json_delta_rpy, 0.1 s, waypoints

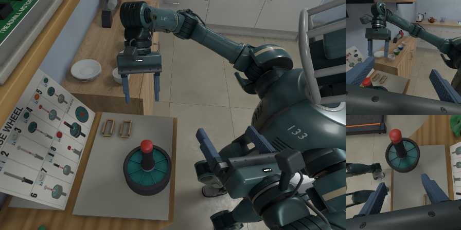R 481 -144 1164, 4 50 -87, 100 -9 0, 70. L 341 71 1266, 6 -97 -22, -97 -1 -24, 110. Base. Camera 527 253 1625, -20 -56 -80, -97 24 7

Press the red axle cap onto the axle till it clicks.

{"done": true}
